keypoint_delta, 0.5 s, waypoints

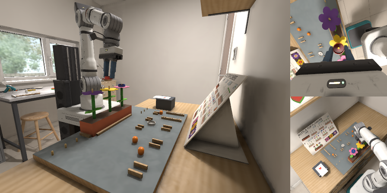R -163 36 609, -9 99 -11, -78 0 63, 36. Camera 281, 0 21 98, 100 -2 0

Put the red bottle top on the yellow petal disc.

R499525500496499502505499494
